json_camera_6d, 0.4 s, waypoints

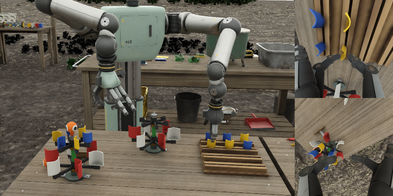R -149 37 1213, -1 95 32, 84 19 -51, 34, tips 0 -27 129, 23 102 129, 0 25 131, -23 101 131. L 296 176 1466, -1 91 41, -5 41 -91, 17, tips 0 18 145, 23 -99 133, 0 -16 147, -23 -103 129. Base. Camera 1550, 1 -95 -31
{"right": {"position": [-0.149, 0.037, 1.213], "rotation": [0.540, -0.263, 0.800, 0.842, 0.185, -0.507], "gripper": 0.034, "thumb": [0.000, -0.027, 0.129], "index": [0.023, 0.102, 0.129], "middle": [0.000, 0.025, 0.131], "ring": [-0.023, 0.101, 0.131]}, "left": {"position": [0.296, 0.176, 1.466], "rotation": [0.999, 0.027, -0.043, -0.051, 0.410, -0.911], "gripper": 0.017, "thumb": [0.000, 0.018, 0.145], "index": [0.023, -0.099, 0.133], "middle": [0.000, -0.016, 0.147], "ring": [-0.023, -0.103, 0.129]}, "base": [0.000, 0.000, 0.000]}

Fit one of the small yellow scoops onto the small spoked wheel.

{"right": {"position": [-0.149, 0.037, 1.213], "rotation": [0.540, -0.263, 0.800, 0.842, 0.186, -0.507], "gripper": 0.035, "thumb": [0.000, -0.027, 0.129], "index": [0.023, 0.102, 0.130], "middle": [0.000, 0.026, 0.130], "ring": [-0.023, 0.103, 0.129]}, "left": {"position": [0.296, 0.194, 1.472], "rotation": [0.999, 0.027, -0.043, -0.051, 0.409, -0.911], "gripper": 0.009, "thumb": [0.000, 0.014, 0.145], "index": [0.023, -0.102, 0.129], "middle": [0.000, -0.011, 0.147], "ring": [-0.023, -0.103, 0.129]}, "base": [0.000, 0.000, 0.000]}
